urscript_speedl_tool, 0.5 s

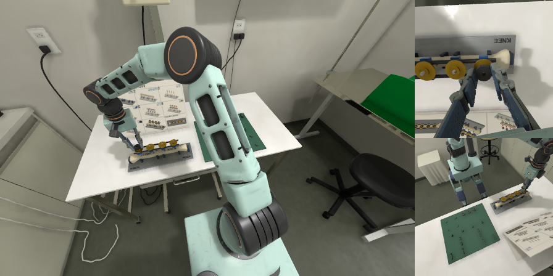R -337 522 397, 0 100 0, -89 0 -46, 27. Base. Camera 1421, 0 76 64, 100 0 0

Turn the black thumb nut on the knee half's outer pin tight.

speedl(in_tool([0.000, -0.003, 0.000, -0.01, -0.01, 1.94]), a=5)
rq_move(210)
set_base([0.000, 0.000, 0.000])
